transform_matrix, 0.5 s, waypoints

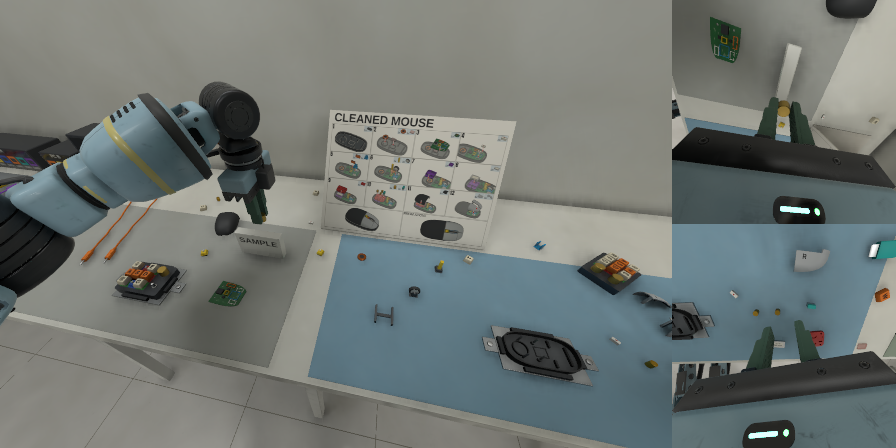R 336 -587 83, 1 1 -100, 0 -100 -1, 30. L 600 161 127, 0 0 -100, 98 -18 0, 17. Base. Head 0 43. Camera 215 0 458, 73 0 -68, 0 -100 0
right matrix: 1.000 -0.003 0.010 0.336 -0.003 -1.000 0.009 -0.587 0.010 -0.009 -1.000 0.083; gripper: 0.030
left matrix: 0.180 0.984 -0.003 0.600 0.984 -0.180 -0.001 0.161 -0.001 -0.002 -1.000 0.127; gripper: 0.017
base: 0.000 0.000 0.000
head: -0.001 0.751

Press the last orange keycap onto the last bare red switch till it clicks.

right matrix: 1.000 -0.003 0.011 0.345 -0.003 -1.000 0.008 -0.709 0.011 -0.008 -1.000 0.082
left matrix: 0.180 0.984 -0.007 0.552 0.984 -0.180 -0.001 0.261 -0.003 -0.007 -1.000 0.106; gripper: 0.011
head: -0.001 0.750
